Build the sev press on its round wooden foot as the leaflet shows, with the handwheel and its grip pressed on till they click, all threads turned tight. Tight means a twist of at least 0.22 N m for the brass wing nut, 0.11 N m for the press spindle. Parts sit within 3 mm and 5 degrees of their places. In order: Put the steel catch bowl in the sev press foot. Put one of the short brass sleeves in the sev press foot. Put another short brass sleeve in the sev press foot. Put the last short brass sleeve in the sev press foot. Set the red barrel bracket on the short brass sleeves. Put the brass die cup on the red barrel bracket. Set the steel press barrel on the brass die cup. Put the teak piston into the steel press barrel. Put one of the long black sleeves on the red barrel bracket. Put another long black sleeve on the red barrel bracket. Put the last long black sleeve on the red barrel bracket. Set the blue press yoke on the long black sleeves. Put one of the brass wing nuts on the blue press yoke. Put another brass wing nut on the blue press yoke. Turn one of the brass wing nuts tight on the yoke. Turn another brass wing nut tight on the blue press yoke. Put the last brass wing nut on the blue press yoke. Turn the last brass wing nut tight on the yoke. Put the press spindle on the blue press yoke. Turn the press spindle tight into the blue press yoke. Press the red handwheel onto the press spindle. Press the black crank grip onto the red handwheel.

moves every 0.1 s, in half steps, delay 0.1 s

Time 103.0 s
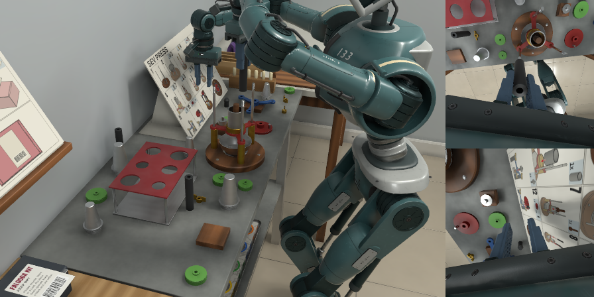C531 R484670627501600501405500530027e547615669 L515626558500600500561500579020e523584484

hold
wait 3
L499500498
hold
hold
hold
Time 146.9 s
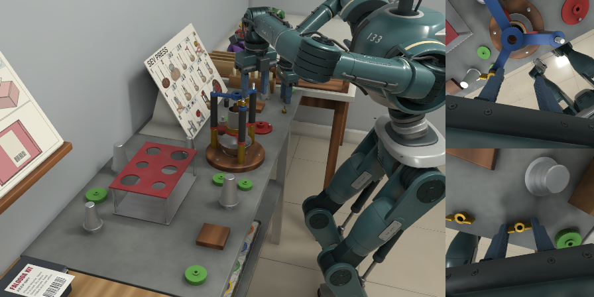C531 R562707673501600500476500597039e616616711 L525650565499600499587501548052e549596496

L509500449501504498500
L483500456500504500500
L460500471500504500500
L452500495500504500500
L456502519500504500500
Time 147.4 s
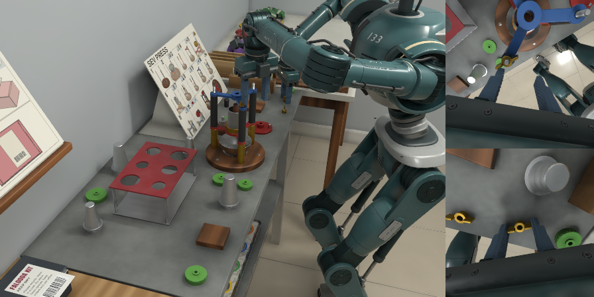C531 R562707673501600500476500597039e616616711 L522650556500600500589500545052e553597487

L473502540500504500500
L491500549499504502500e486490544
L517500544499506502500
L537500531500506500500
L545500504500506500500
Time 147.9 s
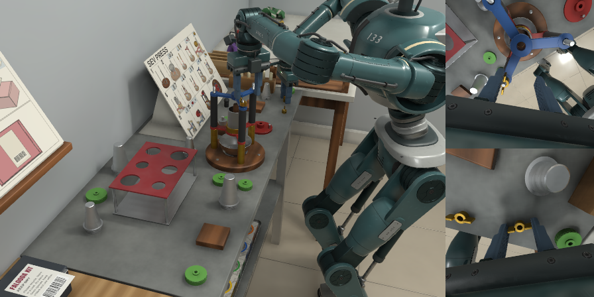C531 R562707673501600500476500597039e616616711 L519651565500600499591500541053e549597496

L545500479
L532500459500504500500
L513500450501504498500
L488500451501504498500
L466502464500504500500
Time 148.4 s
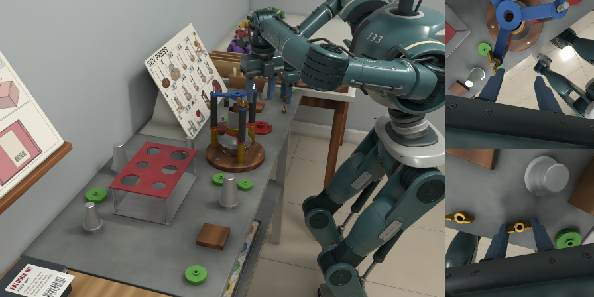C531 R562707673501600500476500597039e616616711 L527650558500600500593500536052e552597488

L455502492498504499500
L454500517498504499500
L468500535500504500500e483496541
L488500546501504502500e485492542
L512500547499506502500
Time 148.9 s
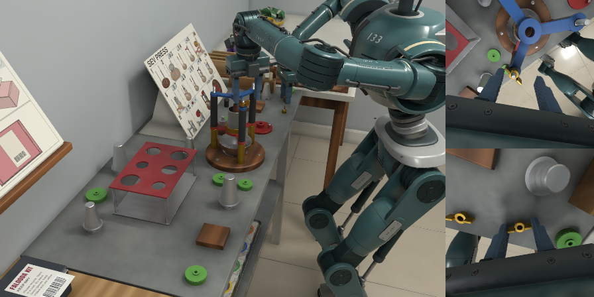C531 R562707673501600501476500597039e616616711 L517651560501600500595499533052e550598491

L532500535500506500500
L543500509502504501500
L548500484502504501500
L534500464500506500500
L515500452
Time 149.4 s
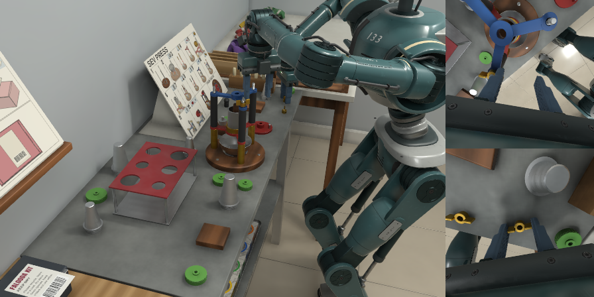C531 R562707673501600500476500597039e616616711 L526651563499600500596501528053e550597493

L491500450501504498500
L472502457501504498500
L458502485498504499500e498498506
L453502512498504499500
L466500534500504500500
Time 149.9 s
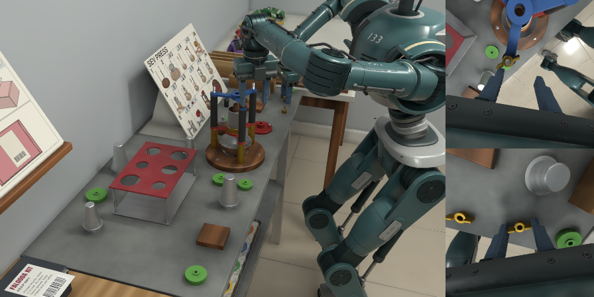C531 R562707673501600501476500597039e616616711 L521651554500600500597500523052e553598486

L484500545499504502500
L506500547499506502500
L529500541
L543500516502504501500
L547500488502506501500
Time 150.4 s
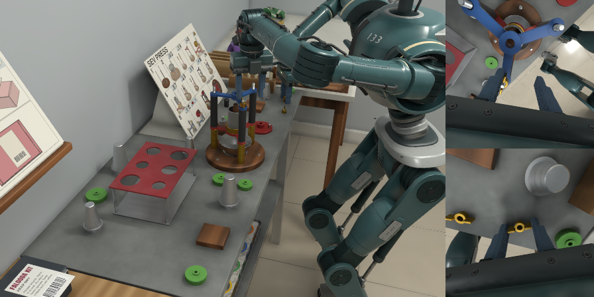C531 R562707673501600500476500597039e616616711 L521651565500600499598500520053e549598495

L536500466500506500500
L518500455501504498500e520496456
L495500449501504498500
L477500453498504499500
L461502482498504499500
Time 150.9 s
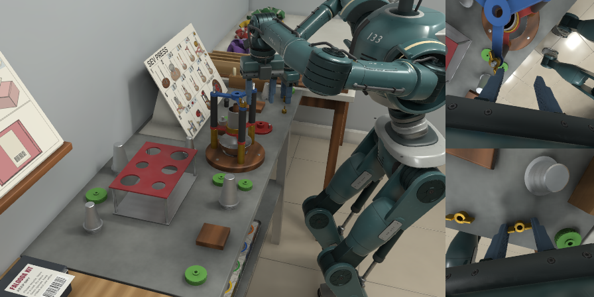C531 R562707673501600500476500597039e616616711 L526651555500600500599500514052e553598485

L456502509500504500500
L470502513
L486502505
L484504498
L474506497
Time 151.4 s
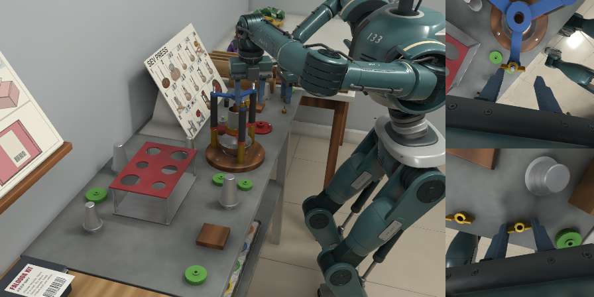C531 R562707673501600501476500597039e616616711 L519651555500600500599500512052e552599487

L479510509
L490512522
L497508518
hold
L500502500
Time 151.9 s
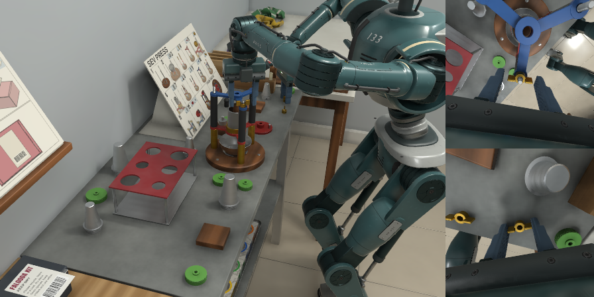C531 R562707673501600500476500597039e616616711 L515654558500600500599500512052e550601491

hold
hold
hold
L500500500500492500497
L500500500500484500479
L500498500500488500500
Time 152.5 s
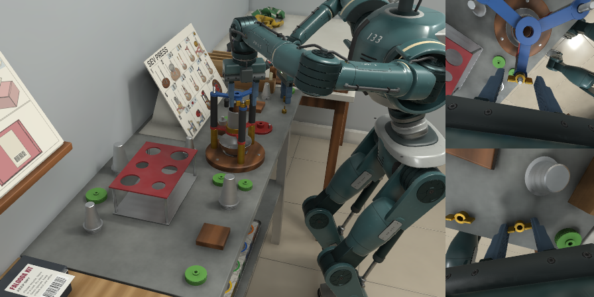C531 R562707673501600500476500597039e616616711 L515654558500600500599500514051e550601491

hold
hold
L498498499500506500500
L498498499500534500500e499498502
L498500499500564500490
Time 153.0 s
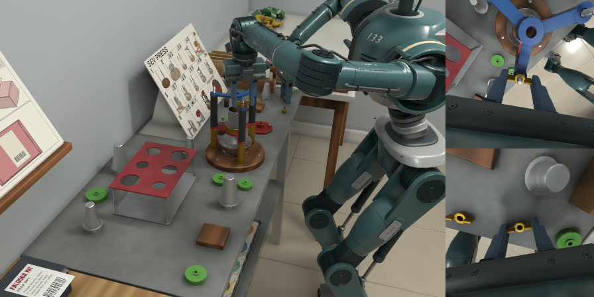C531 R562707673501600500476500597039e616616711 L515654558500600500598500518039e550601491

L498500499500578500500
L498500499500582500500e500502500
L500500500499580502500
L500500500499578502500
L500500500500580500500
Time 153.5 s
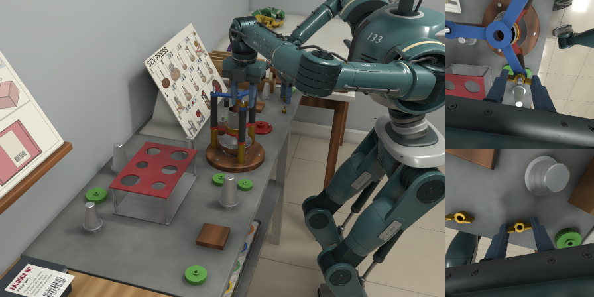C531 R562707673501600500476500597039e616616711 L515654558501600500587499451039e550602491

L500500500500574500500
L500500500499546502500
L500500500500518500500
hold
hold
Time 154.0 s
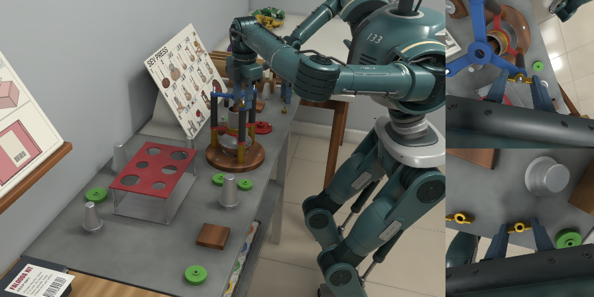C531 R562707673501600500476500597039e616616711 L515654558500600500555500416039e549604491

R500488500 L500500500500504500511
R500474500
R500464500
R500456500 L500498500
R500446500 L500486500
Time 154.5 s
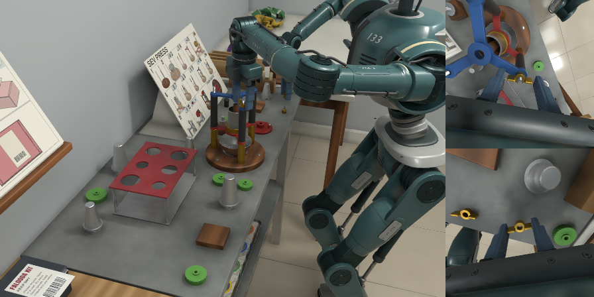C531 R562702673501600500476500597039e618616711 L515654558500600500553500415050e549604491

R497438497 L500472500
R487432480500502500500 L500450500e505470503
R473430462500504500500 L501434498e507462506
R458440441500508500500 L503438488e509470496
R445454426500510500500 L510458472500498500500e514480479
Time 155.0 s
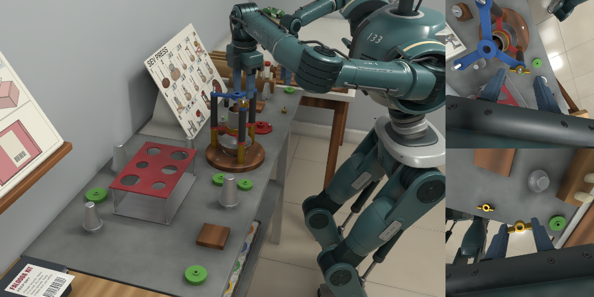C531 R558684669501600500477500597039e619615711 L515644557500600500553500415050e550599492

R439460418500510500500 L518490447500496500500
R438460415500508500500 L526520426500496500500
R441460416500508500500e380500468 L531536413500494500500
R441462418498510499500e388490460 L532540409500494500500
R441460418498510499500 L535542408500494500500
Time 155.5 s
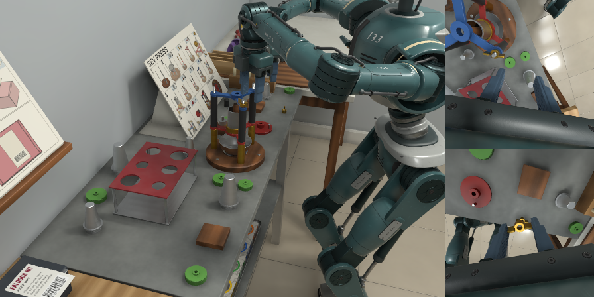C531 R542672647501600501486499599039e587618707 L521642542500600500556500417050e557599477

R441460418500510500500 L534540410499494498500
R439460418499510502500 L531538413499496498500
R439462418499508502500 L527534422500496500500e562518444
R441460418500508500500 L521524445500496500500
R441460418500510500500 L513512468
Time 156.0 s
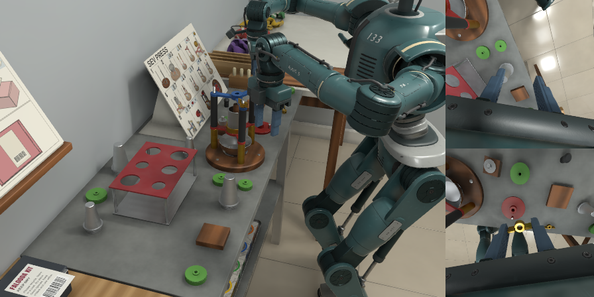C531 R525661624501600501495499600039e560615690 L529653518500600500560500420050e574607458

R439460420499510502500e441472418 L504506486
R440460420499508502500e448470414 L501502496
R441460418499508502500e455476412
R441460418499510502500e461474405
R440460420500510500500e470472403
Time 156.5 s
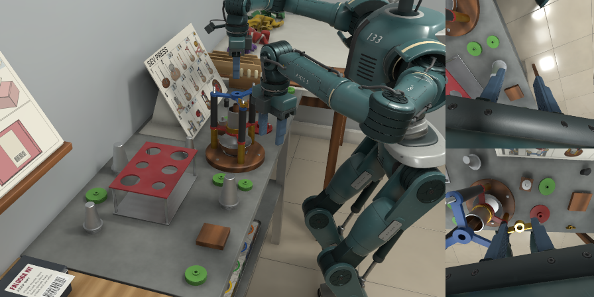C531 R509650601501600502504498600039e544608666 L531655513500600500561500420050e578608455

R442464423500508500500
R450476433499508502500
R462492449499506502500
R477510471
R490522491
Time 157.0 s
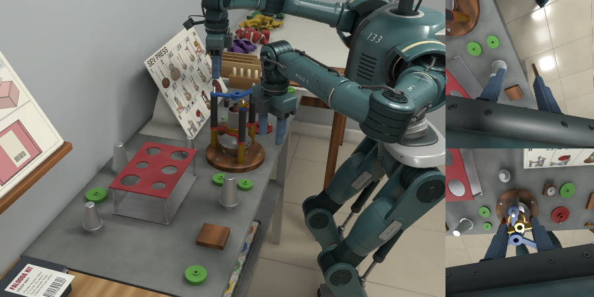C531 R495642581501600502513498599039e538602640 L531655513500600499561499420050e578608455

R496518499
L500500500
hold
hold
R501508502
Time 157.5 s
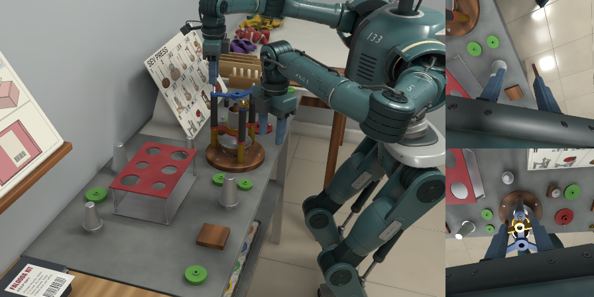C531 R493645580500600502513498599039e537604639 L531655513500600500561500420050e578608455

R501514502
R500516500
R500514500
R500514500
R500514500500502500500
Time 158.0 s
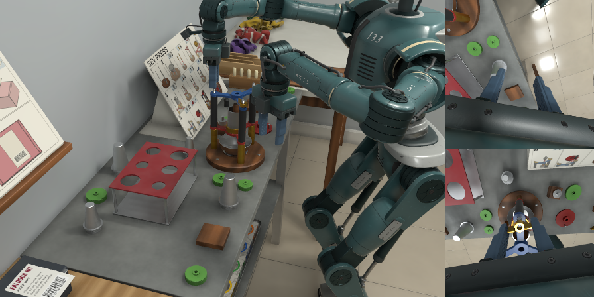C531 R494648580500600502513498599039e537606640 L531655513500600500561500420050e578608455

R500516500
R500518500
R500514500
R499508502
R500504500
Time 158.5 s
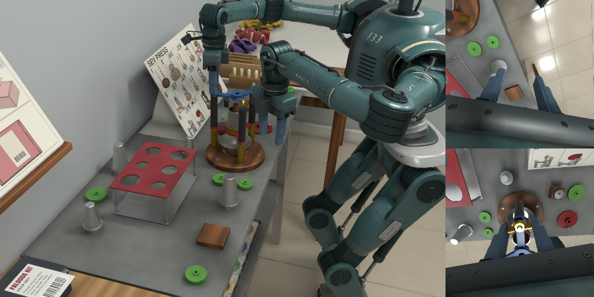C531 R493652580500600502513498599039e537608640 L531655513500600500561500420050e578608455

hold
hold
R500504500500500500513
hold
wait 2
R510496501
